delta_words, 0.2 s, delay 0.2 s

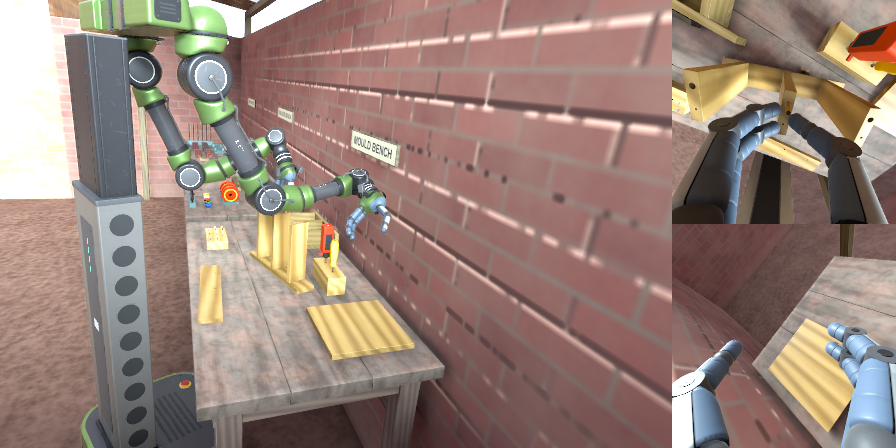R 130 424 1235, -15 58 -80, -85 35 40, 94, tips 0 -56 145, 12 55 147, -12 55 147. L -162 451 1592, 0 100 0, 67 0 -74, 8, tips 0 13 146, 12 -12 147, -12 -11 146. Base. Camera 745, 3 31 95, 100 -8 0

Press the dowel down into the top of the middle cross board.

R right 0 open 1t500499501i500500500m500500500 L left 3 up 5 away 9 tipaway 0 open 1t500500500i500500500m500499500 B500500500
